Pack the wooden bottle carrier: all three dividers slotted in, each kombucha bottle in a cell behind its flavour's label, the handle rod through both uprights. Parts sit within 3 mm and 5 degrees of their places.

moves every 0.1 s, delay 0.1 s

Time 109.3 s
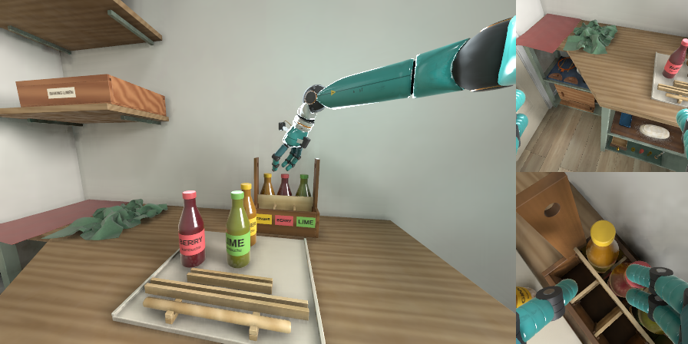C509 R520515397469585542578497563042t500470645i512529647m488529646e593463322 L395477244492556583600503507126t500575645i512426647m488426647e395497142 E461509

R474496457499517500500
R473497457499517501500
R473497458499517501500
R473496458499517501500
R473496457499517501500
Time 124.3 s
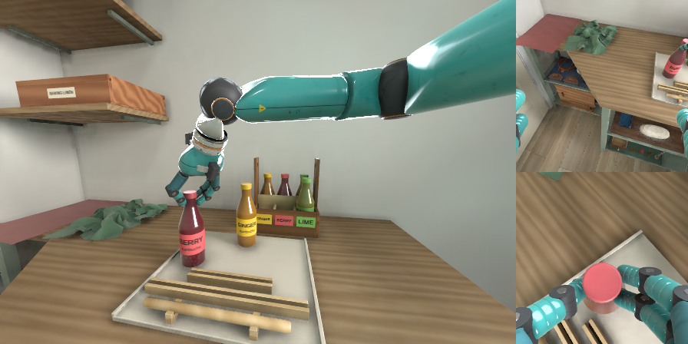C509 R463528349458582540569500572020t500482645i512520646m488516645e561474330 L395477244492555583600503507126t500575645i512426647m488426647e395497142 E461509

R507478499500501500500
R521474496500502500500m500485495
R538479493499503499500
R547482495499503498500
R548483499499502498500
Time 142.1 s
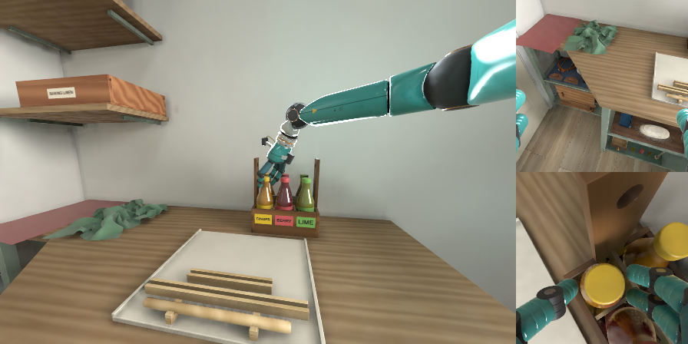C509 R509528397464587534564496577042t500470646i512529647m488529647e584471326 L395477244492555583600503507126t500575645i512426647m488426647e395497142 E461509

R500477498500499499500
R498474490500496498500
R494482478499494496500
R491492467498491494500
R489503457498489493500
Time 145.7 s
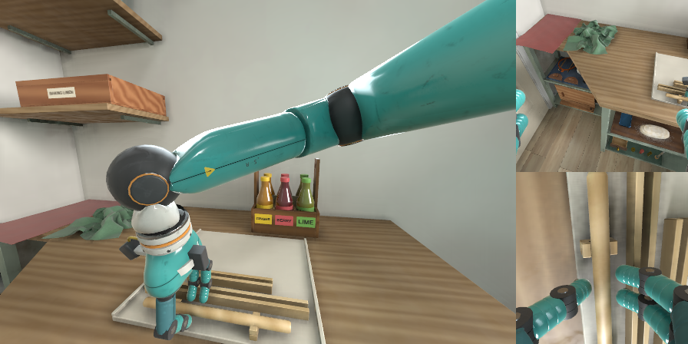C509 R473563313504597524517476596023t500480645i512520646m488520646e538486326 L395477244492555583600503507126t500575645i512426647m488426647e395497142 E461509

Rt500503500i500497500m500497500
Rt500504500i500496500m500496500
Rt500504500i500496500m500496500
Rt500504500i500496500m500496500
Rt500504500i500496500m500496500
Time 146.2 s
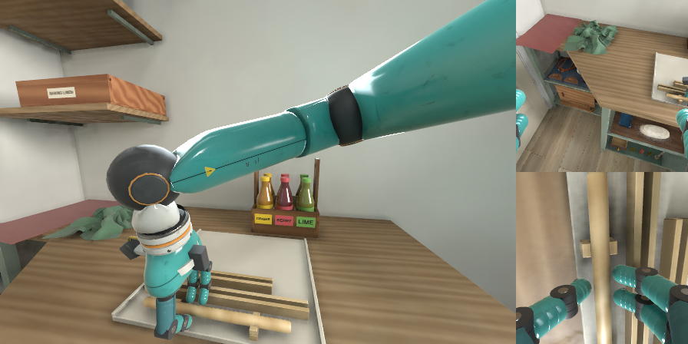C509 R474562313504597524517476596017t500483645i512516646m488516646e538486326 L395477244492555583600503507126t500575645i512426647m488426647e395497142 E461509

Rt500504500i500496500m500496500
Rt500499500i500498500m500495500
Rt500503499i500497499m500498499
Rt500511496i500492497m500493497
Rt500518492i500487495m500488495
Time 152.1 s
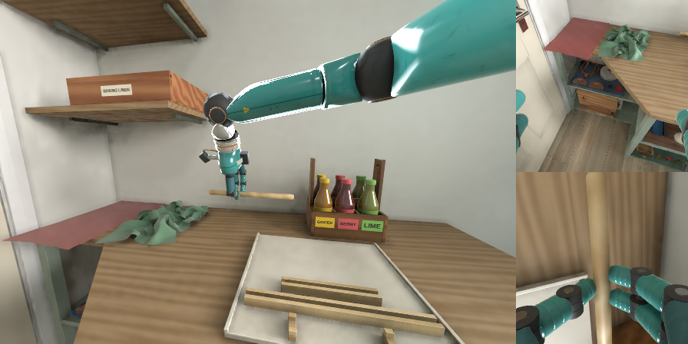C509 R489529377508588547516453587009t500487645i512513646m488513646e555466330 L395477244492555583600503507126t500575645i512426647m488426647e395497142 E461509

R522477543505500499500
R522477543505499499500
R521478542505499499500
R520479539505500499500
R516483531504500500500
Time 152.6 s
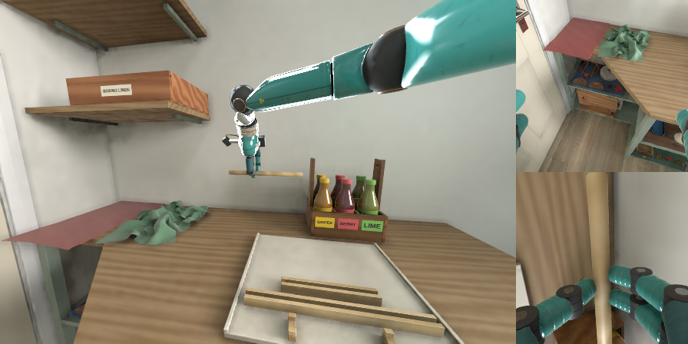C509 R502516402510583555514445582009t500487645i512513646m488513646e558463330 L395477244492555583600503507126t500575645i512426647m488426647e395497142 E461509

R511488521503500500500
R505495511
hold
R500500500
hold
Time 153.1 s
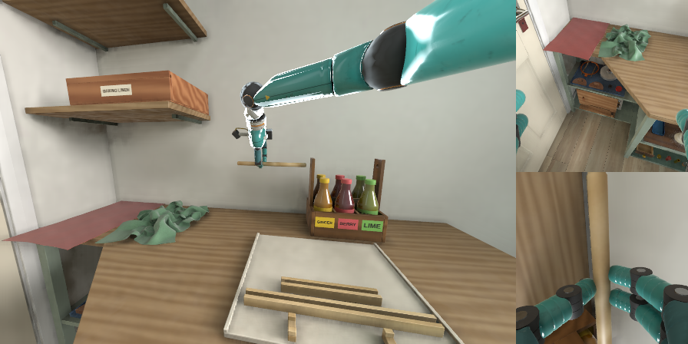C509 R505513408510582557514442581009t500487645i512513646m488513646e558462329 L395477244492555583600503507126t500575645i512426647m488426647e395497142 E461509

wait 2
R503501499
R506501498
R507501498500501499500
R505501498
R503501499
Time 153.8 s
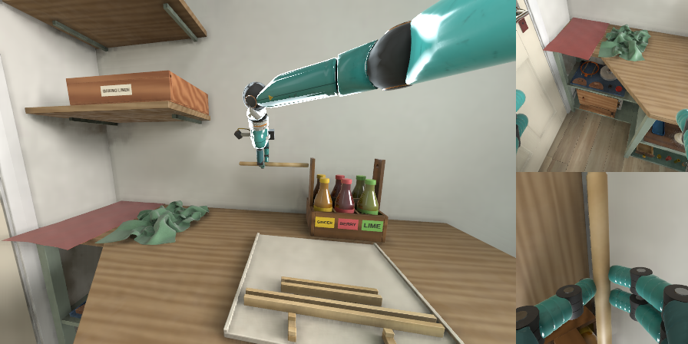C509 R507513408511582557514442580009t500487645i512513646m488513646e560462329 L395477244492555583600503507126t500575645i512426647m488426647e395497142 E461509

hold
hold
hold
hold
R502499499
R505499499
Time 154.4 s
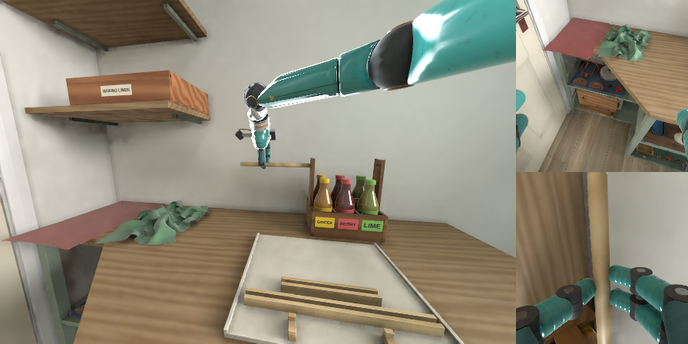C509 R508513407511582557514442580009t500487645i512513646m488513646e561462329 L395477244492555583600503507126t500575645i512426647m488426647e395497142 E461509

R507499499
R507500499t500517492m500486494
R504500499
hold
hold
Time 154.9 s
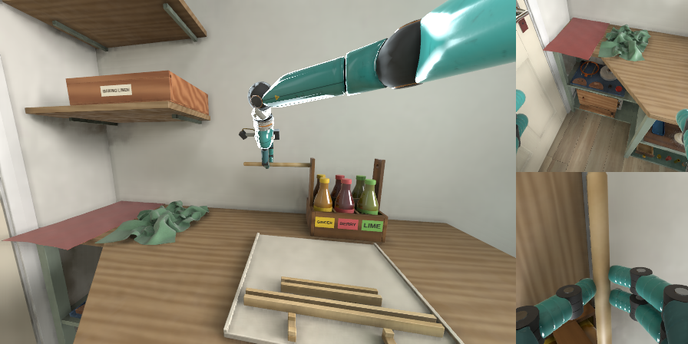C509 R510513407511582557514442580009t500487645i512513646m488513646e564461329 L395477244492555583600503507126t500575645i512426647m488426647e395497142 E461509

R500500500
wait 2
R513500498
R527500496
R537500494
R540501493
R542501493
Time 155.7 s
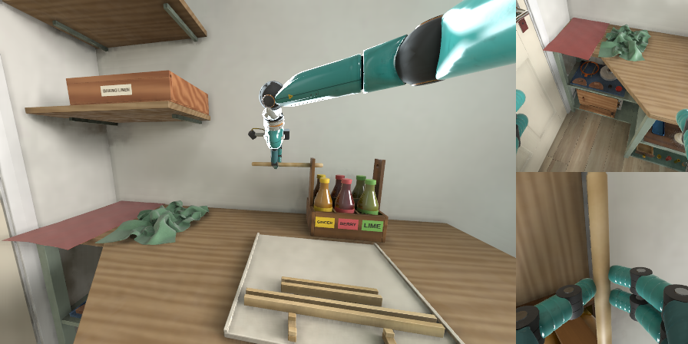C509 R522513405511581557514442580009t500487645i512513646m488513646e578460327 L395477244492555583600503507126t500575645i512426647m488426647e395497142 E461509

R540500493
R533500495
R524500496
R513500498
hold
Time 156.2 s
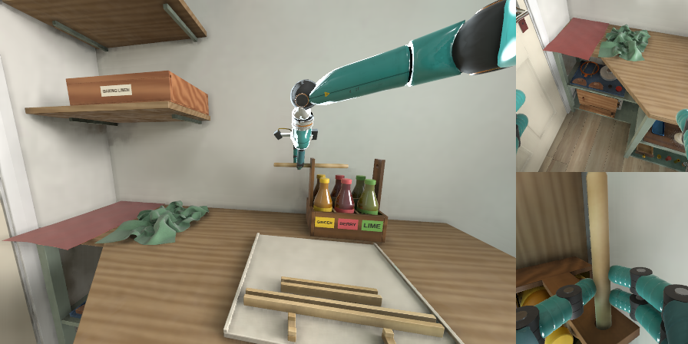C509 R540513401511582557514442580009t500487645i512513646m488513646e591457322 L395477244492555583600503507126t500575645i512426647m488426647e395497142 E461509

hold
R500500500
hold
hold
hold
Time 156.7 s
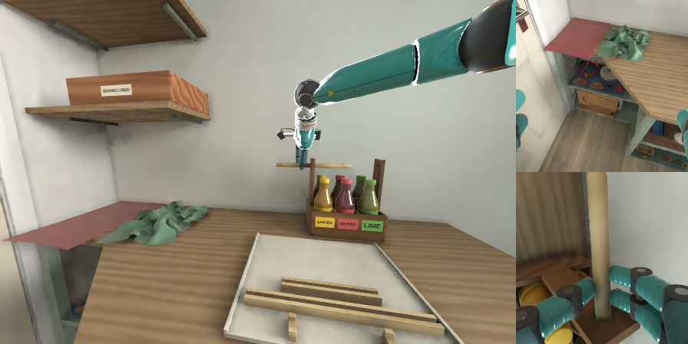C509 R540513401511582557514442580009t500487645i512513646m488513646e591457322 L395477244492555583600503507126t500575645i512426647m488426647e395497142 E461509

Rt500513495i500488495m500489496
Rt500504499i500496499m500496499
Rt500499500i500501500m500501500
Rt500498500i500502500m500502500
Rt500497499i500504500m500504500
Rt500496500i500504500m500504500
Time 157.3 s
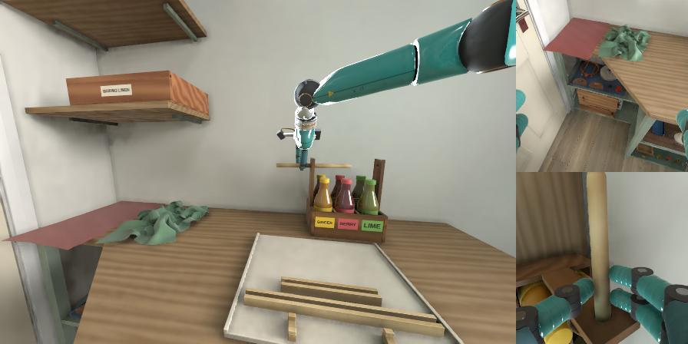C509 R540513402511582557514442580014t500484645i512515646m488515646e591457322 L395477244492555583600503507126t500575645i512426647m488426647e395497142 E461509

Rt500489500i500511500m500511500
hold
hold
hold
hold
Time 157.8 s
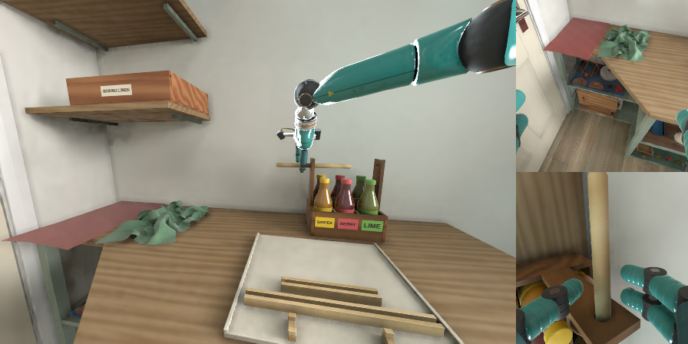C509 R540513402511582557514442580036t500473645i512526647m488526646e591457322 L395477244492555583600503507126t500575645i512426647m488426647e395497142 E461509

R500499500
R500497499
R499488496
R500479491
R508476487
R519478487
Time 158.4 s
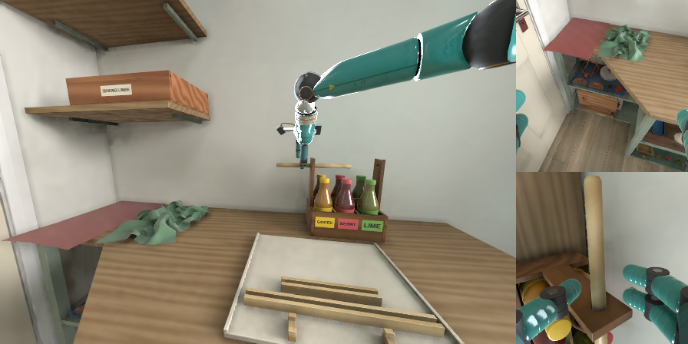C509 R541506398511582557514442580036t500473645i512526647m488526646e594455320 L395477244492555583600503507126t500575645i512426647m488426647e395497142 E461509

R532487489
R541497492
R543504495
R538508498500500501500
R526516503
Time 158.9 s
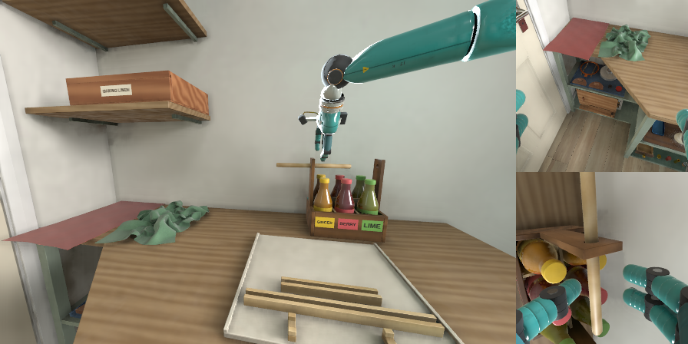C509 R559504394511581557514442580036t500473645i512526647m488526646e609451310 L395477244492555583600503507126t500575645i512426647m488426647e395497142 E461509

R513522507
R504522509
R501518508
R501510505
hold
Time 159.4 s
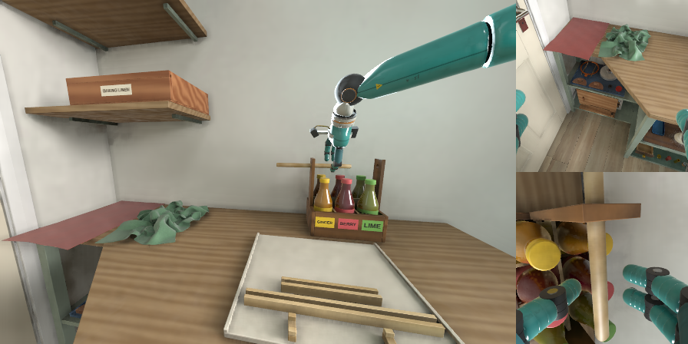C509 R565514397511582557515442580036t500473645i512526647m488526646e609453311 L395477244492555583600503507126t500575645i512426647m488426647e395497142 E461509

hold
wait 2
Rt500504500i500495500m500495500
hold
Rt500504500
Rt500504500i500495500m500495500
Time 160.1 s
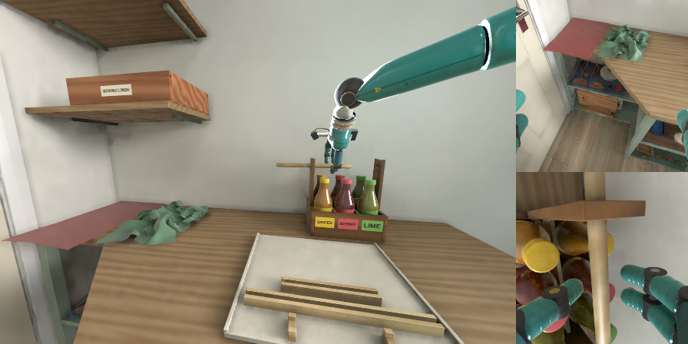C509 R565514398510582557515442580028t500477645i512522647m488522646e609453311 L395477244492555583600503507126t500575645i512426647m488426647e395497142 E461509

Rt500504500i500495500m500495500
Rt500504500i500495500
Rt500504500i500495500m500495500
Rt500504500i500495500m500495500
Rt500504500i500495500
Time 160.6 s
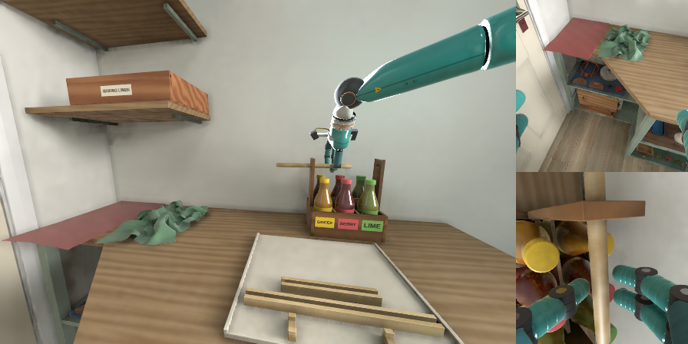C509 R565514398510582557515442580017t500482645i512516647m488516646e609453311 L395477244492555583600503507126t500575645i512426647m488426647e395497142 E461509

Rt500504500i500495500m500495500
Rt500499500i500499500m500499500
Rt500507498i500495498m500495498
Rt500514494i500490495m500490495
Rt500519491i500486494m500487494
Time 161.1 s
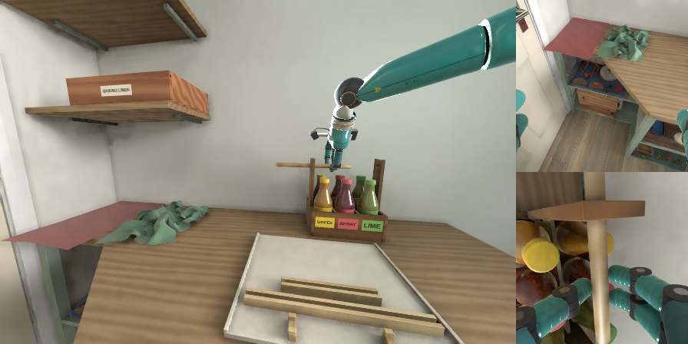C509 R565514398510582557515442580012t500484645i512513647m488513646e609453311 L395477244492555583600503507126t500575645i512426647m488426647e395497142 E461509

R505500499
R515500497t500518492i500486494m500486495
R525499495
R529499494
R528500495499500499500m500486494
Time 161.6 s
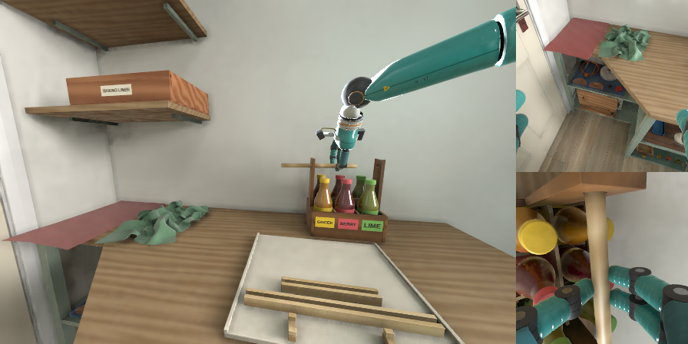C509 R572513396510581557515442580009t500486645i512512646m488512646e614452306 L395477244492555583600503507126t500575645i512426647m488426647e395497142 E461509

R524500496
R519500497
R514500497
R508500498
R504499499
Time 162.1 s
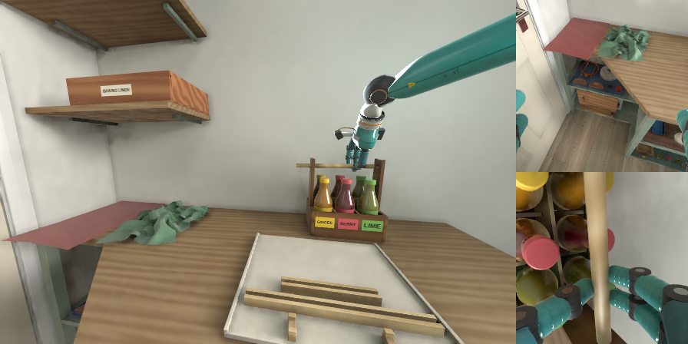C509 R583513394511582556514443581009t500486645i512512646m488512646e617450301 L395477244492555583600503507126t500575645i512426647m488426647e395497142 E461509

hold
hold
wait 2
R502501500500500501500
R504501500
R506501500
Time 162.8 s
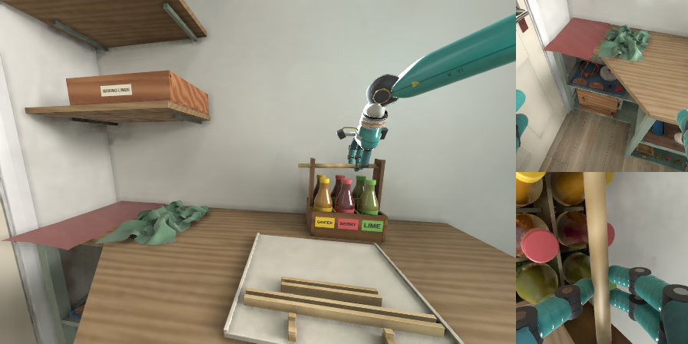C509 R584513394511582556515443581009t500486645i512512646m488512646e618449300 L395477244492555583600503507126t500575645i512426647m488426647e395497142 E461509

R507500499
R509500498
R510500498
R511500498
R510500499
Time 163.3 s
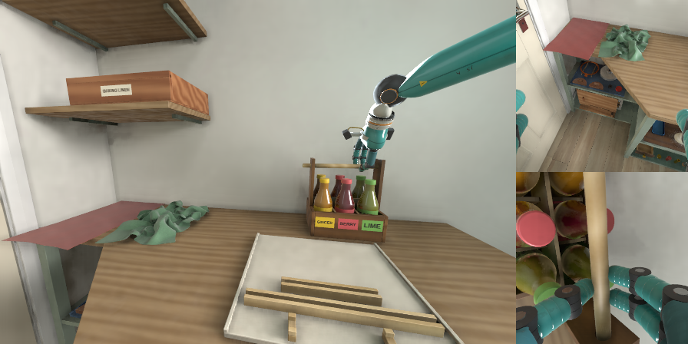C509 R588513393511582556515443581009t500486645i512512646m488512646e620448298 L395477244492555583600503507126t500575645i512426647m488426647e395497142 E461509

R506500499
hold
R500500500
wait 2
R500500500t500509496i500493497m500493497
Rt500499500i500499500m500499500
Rt500498500i500502500m500501500
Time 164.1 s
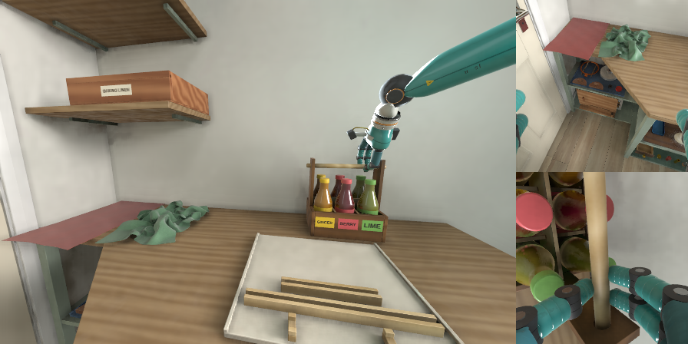C509 R591514393511582556515443581010t500485645i512512646m488512646e620448297 L395477244492555583600503507126t500575645i512426647m488426647e395497142 E461509

Rt500498500i500503500m500503500
Rt500497500i500504500m500504500
Rt500492500i500509500m500510500
Rt500490500i500511500m500511500
Rt500493500
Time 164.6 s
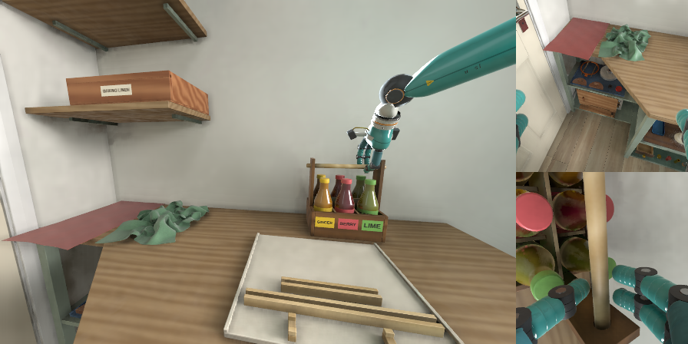C509 R591514393511582556515443581027t500477645i512521646m488521647e620448297 L395477244492555583600503507126t500575645i512426647m488426647e395497142 E461509

hold
hold
Rt500499500m500501500
R500499500
R500493497
R499484493
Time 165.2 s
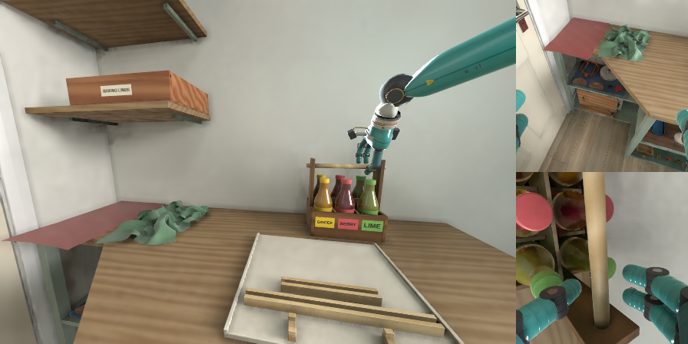C509 R591512392511582556515443581036t500473645i512526646m488526647e620448296 L395477244492555583600503507126t500575645i512426647m488426647e395497142 E461509

R498477487
R497473481e510497484
R495476471
R493482461
R494487455500501500500
